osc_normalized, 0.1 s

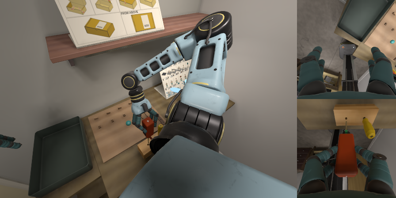R 231 -329 1068, -45 23 -86, -46 -89 1, 35, tips 18 -26 130, 19 25 130, -19 25 130, -19 -26 131. L 510 45 1207, 0 0 -100, 0 -100 0, 112, tips 19 66 131, 19 -66 131, -19 -66 131, -19 66 131. Base. Head -62 45. Camera 92 -75 1534, 33 -62 -71, -88 -47 0

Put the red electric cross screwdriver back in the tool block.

[0.000, 0.000, 0.000, 0.000, 0.000, 0.000, 0.64, 0.000, 0.000, 0.000, 0.000, 0.000, 0.000, 0.000, 0.000, 0.000, 0.000, 0.000, 0.000, 0.000, 0.000, 0.000, 0.000, 0.000, 0.000, -1.00, 0.000, 0.000, 0.000, 0.000, 0.000, 0.000, 0.000, 0.000, 0.000, 0.000, 0.000, 0.000, 0.000, 0.000, 0.000, 0.000, 0.000]
